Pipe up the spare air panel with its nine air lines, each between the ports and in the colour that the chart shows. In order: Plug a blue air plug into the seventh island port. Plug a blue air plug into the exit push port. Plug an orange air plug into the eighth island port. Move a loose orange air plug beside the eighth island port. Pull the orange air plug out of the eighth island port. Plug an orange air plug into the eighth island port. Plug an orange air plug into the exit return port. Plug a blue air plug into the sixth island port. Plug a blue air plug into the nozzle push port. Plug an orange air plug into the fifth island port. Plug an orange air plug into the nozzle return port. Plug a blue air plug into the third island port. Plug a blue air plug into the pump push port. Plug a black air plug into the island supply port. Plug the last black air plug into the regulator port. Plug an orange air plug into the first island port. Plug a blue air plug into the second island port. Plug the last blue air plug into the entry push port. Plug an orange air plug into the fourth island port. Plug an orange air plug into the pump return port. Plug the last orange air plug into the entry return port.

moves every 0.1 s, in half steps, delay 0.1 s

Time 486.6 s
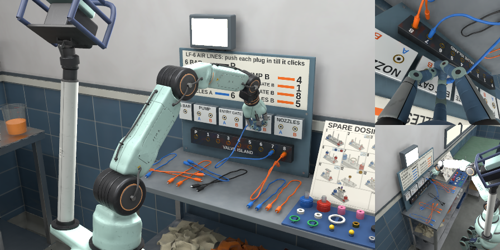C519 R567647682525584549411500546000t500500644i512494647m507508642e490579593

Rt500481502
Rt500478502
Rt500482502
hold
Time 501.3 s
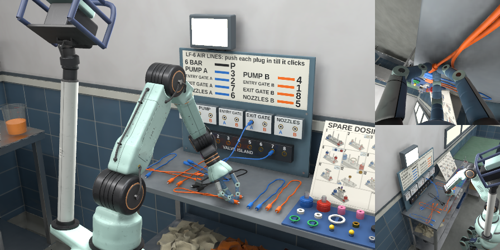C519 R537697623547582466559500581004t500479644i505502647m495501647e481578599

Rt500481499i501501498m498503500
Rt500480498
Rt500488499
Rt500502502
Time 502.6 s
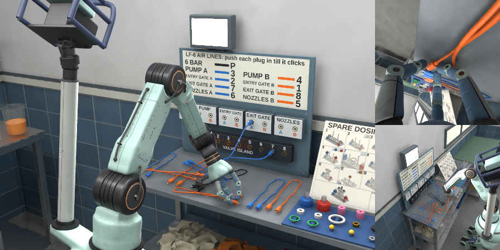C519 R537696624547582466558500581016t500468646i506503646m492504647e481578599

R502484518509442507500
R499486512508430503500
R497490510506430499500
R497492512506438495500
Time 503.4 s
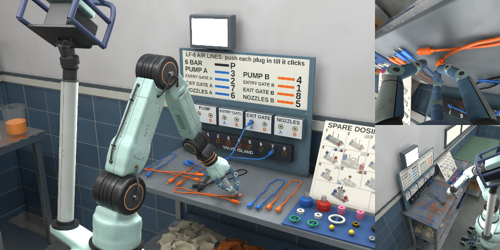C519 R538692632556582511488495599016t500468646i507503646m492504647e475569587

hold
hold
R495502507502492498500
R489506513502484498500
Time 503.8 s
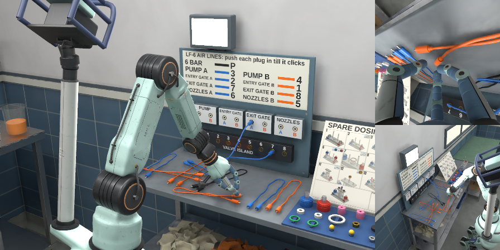C519 R538692633556582511488495599016t500468646i507503646m492504647e475569587

R491512511500486500500
R496514504
R500516500500500500500
R502518498
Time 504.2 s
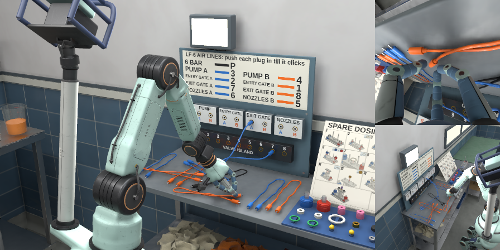C519 R537695635555582515480495598016t500468646i507503646m492504647e476570588

R502520498
R500522498
R500516498
R498508500
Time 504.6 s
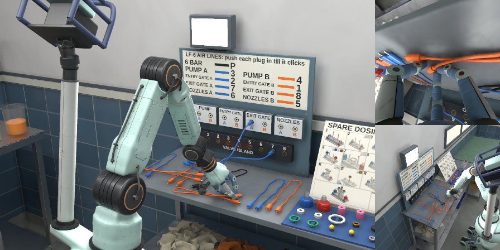C519 R537698634556581515480495598015t500468646i506504646m492504647e478572591

Rt500500501i498499499
Ri498498499
Rt500504500i498498501m505498499
hold
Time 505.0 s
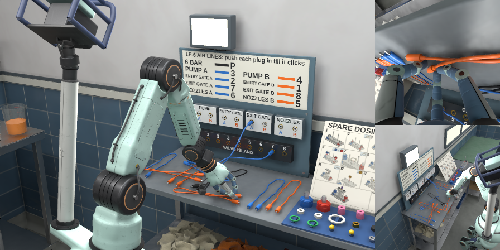C519 R537698634556581515480496598014t500469646i506503646m492504647e478572591

R500508502t500504500
R500508502t500504500
hold
Rt500504500
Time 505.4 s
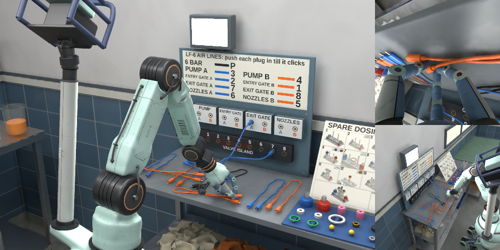C519 R537698634556581515480496598012t500471646i504503647m492503648e478572591

Rt500506498i491495495m512494493
Rt500520492i476486481m528485479
Rt500530484i465480463m539479461
Rt500530482i463480458m542480455
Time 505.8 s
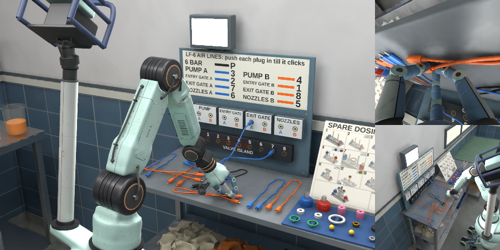C519 R537698634556581515480495598006t500476644i503499646m493500647e478572591

Rt500529483i463481459
Rm541481456
hold
Rt500511494i476488479m529488476
Rt500488500i503504501m500504500
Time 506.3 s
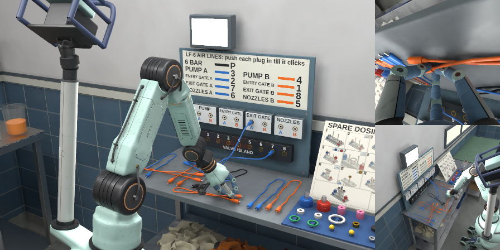C519 R537698634556581515481495598005t500478643i502499645m493500647e478572591

Rt500483500
Rt500482500
R500504500i503505501m502503499
Rt500498501i505507502
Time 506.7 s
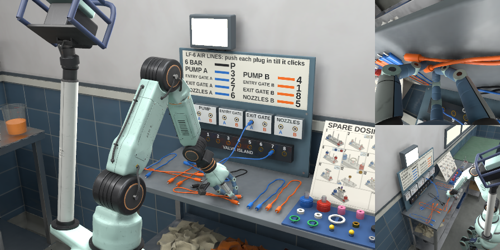C519 R537698634556582515480495598017t500463643i503501644m491503648e478572591

Ri506508503
Ri507509503
Ri508508504
Rt500501501i509506505
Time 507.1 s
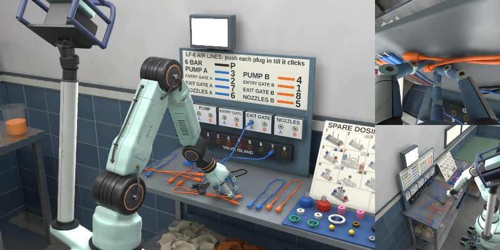C519 R537698634556582515481495598020t500463643i504505644m491505647e478572591

Ri509502505
hold
hold
hold
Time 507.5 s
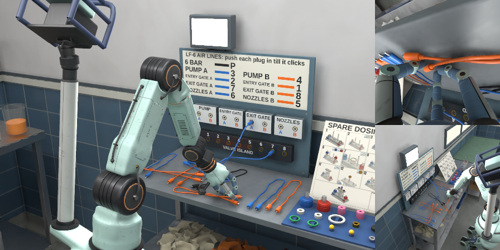C519 R537698634556582515481495598020t500463644i505506645m491504647e478572591

hold
hold
R506502499500508500500
R512500499500514500500
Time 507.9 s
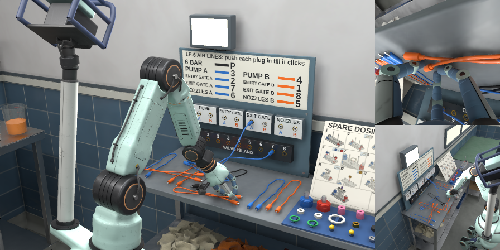C519 R537698634556582514483495598020t500464644i506506645m491504647e478572591

R510504499500510500500i500496500
R504512498i498493499
R502512498i497491498
R500500500t500499501i499491499
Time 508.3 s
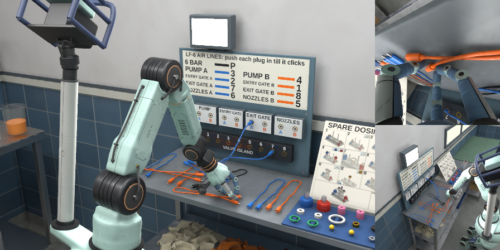C519 R538698634557581512487495599016t500465644i504501645m491504647e479572592

Ri501494499
Rt500498501i501502501
Ri501506501
Rt500498501
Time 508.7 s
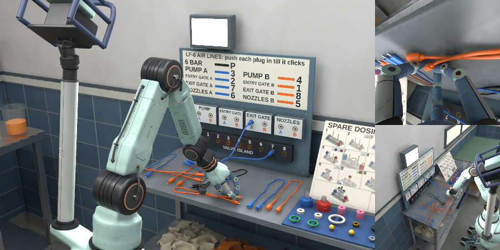C519 R538698634557582511487495599017t500464645i505498645m492504647e478572591

Ri500505501
hold
Rt500499502i500502502m503498500
R500506500t500502502i498501502m505497500
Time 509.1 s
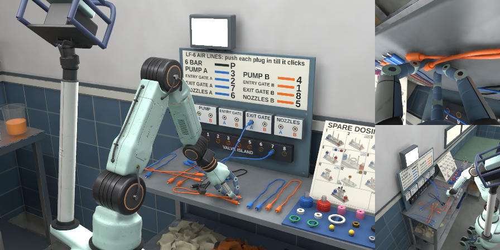C519 R538698634557582511487495599018t500464645i505502645m492505647e478572591

R500510500i498500501m505497499
R502512502502500502500t500503501
Rt500504501
hold
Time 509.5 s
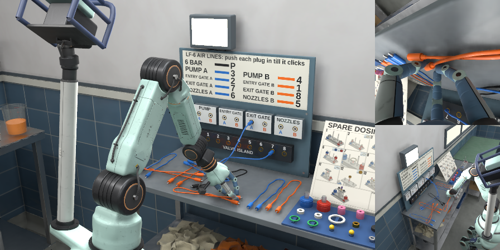C519 R538698633557581511487496599015t500466646i504501647m492504649e478572591

Rt500504501
Rt500505500i499501500
hold
Rt500505500
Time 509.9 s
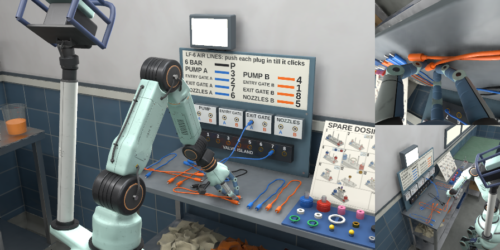C519 R538698633557581510487496599014t500467647i504501647m492504649e478572591

hold
hold
R503510506t500505500
R502508504t500508498i490496494m513493492
Rt500522492i475487480m529484478
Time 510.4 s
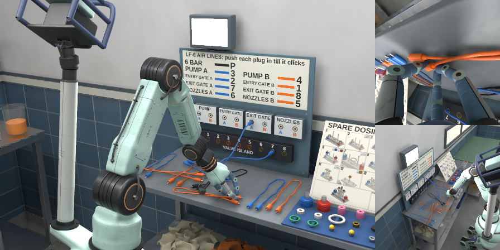C519 R538698633557581510487496599014t500468647i504501647m492504649e478572591

R502508504t500533483i464481462m539478460
Rt500532482i461481457m541479455
Rt500530483i461482458m541481456
hold
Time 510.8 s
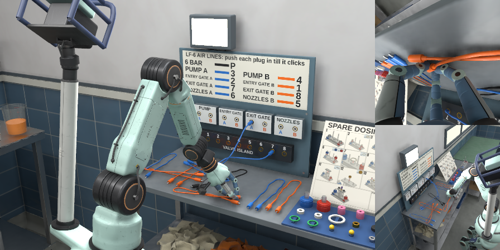C519 R538698633557582511487495599007t500475644i503498645m494498646e479572591

hold
R500488502
R498470502500500500500
R487452507498504504500t500527486i463482463m539482461
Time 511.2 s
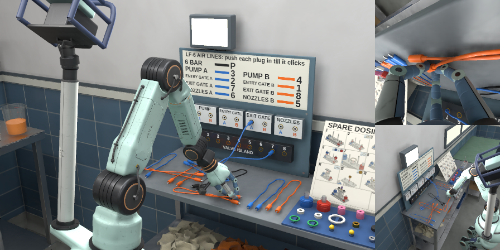C519 R538697633556582512487495599007t500475644i503498645m494499646e477571589

R471446515497508510500t500521490i468485471m534485470
R460444522498510516500t500520491i470486474m532486472
R453444527498512518500t500523489i466484469m535484467
R447436530496514522500t500526486i463483463m538482461
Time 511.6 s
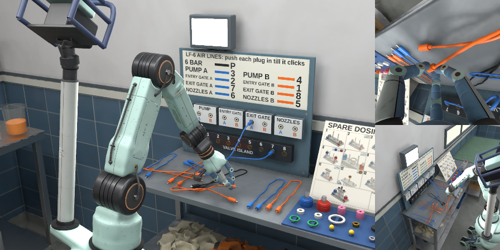C519 R531685637550586507494496600007t500475644i504498646m494499647e470565583

R450430525496512524500t500530484i461481458m540481456
R472424519496502524500
R503426508496488521500t500529484
R534440499497470512500
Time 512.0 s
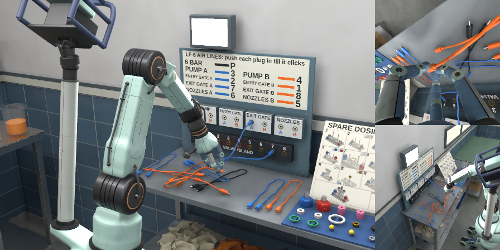C519 R523670641535594503498498600006t500475644i504499646m495499646e466562577

R554456493497456506500t500527486i463482462m539482461
R561468490496452504500t500521490i468485471m534485470
R563474490496450502500t500520491i469486473m532486472
R565476491498450502500
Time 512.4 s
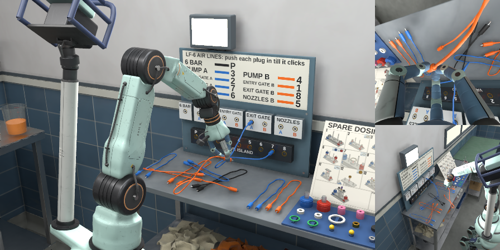C519 R532662640528595510472499596007t500475644i504499646m494499647e467562574

R567478491498448500500t500522490i468485471m534485470
R570480493498448500500t500521490i468485472
R572484497500448500500t500520491i469486473m532486472
R579490508502452496500
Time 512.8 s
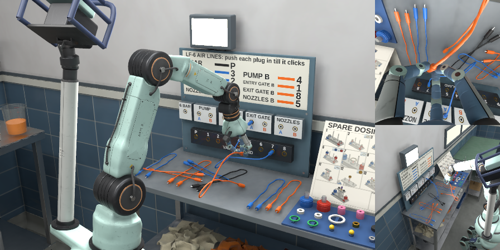C519 R548656639520596519434499575007t500475645i504499646m494499647e475565576

R582500518507458491500
R571522525522470484500t500522490i467485471m534485470
R557542528536480474500t500525487i465483465m537483464
R545550530538490474500t500528485i462482460m539482459
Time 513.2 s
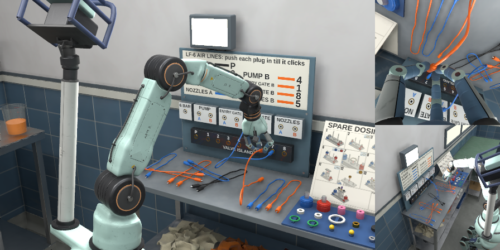C519 R564658644521591536416498554007t500475645i504499646m494499647e484569578

R542554536532496479500t500529483i461481457m540481456
R546554556519498486500m541481456
R552552575
R551544581502498498500t500529484
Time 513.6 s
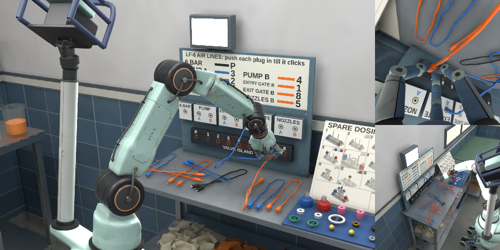C519 R573667652530580552414499551006t500476644i504499646m495499647e491574582

R544534578
R530518555
R518508534
R506502516t500526486i462482461m539482460
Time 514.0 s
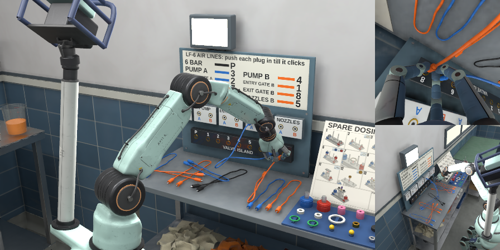C519 R583675667530579553413500550006t500476644i504499646m495499647e501586591

Rt500521490i467484470m534485469
Rt500519491i469485473m532485472
R500500500
hold
R500500502t500520491
R505502508502500500500
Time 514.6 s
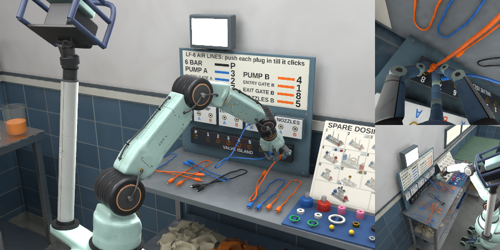C519 R584675669531579553414500550007t500475644i504499646m495499647e501587592

R510502515
R512502517
R510500515
R507500511
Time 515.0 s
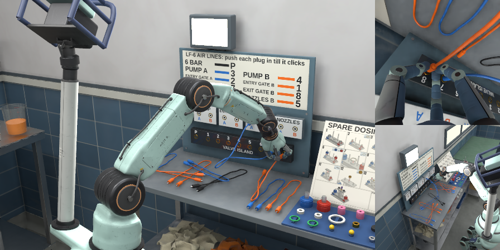C519 R586675672531579554413499550007t500475645i504499646m495499647e503590594

R505500510
R505500510
R507500509t500523489i465484468m535484467
R507502509t500527486i463482462m538482461
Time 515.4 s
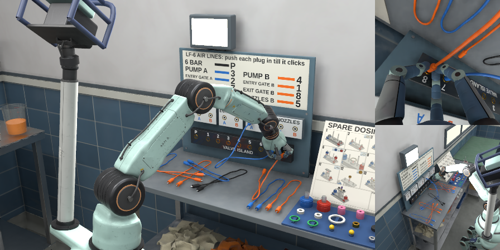C519 R587675674531579553414499550007t500475645i504499646m495499647e504591595

R505502508t500529483i460481457m540481456
hold
hold
hold
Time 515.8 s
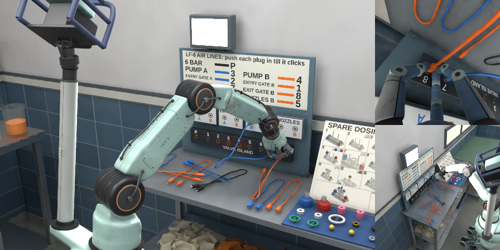C519 R587675674531579553414499550006t500476644i504499646m495499646e504592595

R505502510500502500500
R507502511498504502500
R507502513t500528485
R507502513
